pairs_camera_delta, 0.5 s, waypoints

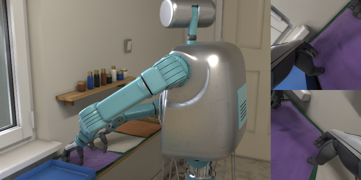R -188 310 1705, 0 98 22, -88 -11 46, 50, tips 15 14 125, 21 79 125, 4 79 125. L -285 348 1535, -1 98 21, 88 11 -45, 50, tips 14 -14 124, 21 -79 125, 4 -79 125. Base. Camera 678, -1 -98 -21

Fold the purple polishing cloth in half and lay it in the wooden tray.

R: position x=+1 y=+3 z=+2 rotation rx=-0.5 ry=+0.3 rz=-1.5 grip=-1 thumb thumb_x=+0 thumb_y=+1 thumb_z=+0 index index_x=+0 index_y=+0 index_z=+0 middle middle_x=+0 middle_y=+1 middle_z=+1 | L: position x=+0 y=+3 z=+0 rotation rx=-0.9 ry=+0.5 rz=-1.7 grip=-1 thumb thumb_x=+2 thumb_y=-1 thumb_z=+0 index index_x=+0 index_y=+0 index_z=+0 middle middle_x=+0 middle_y=-1 middle_z=+0 | base forward=+0 left=+0 turn_left=+0.0
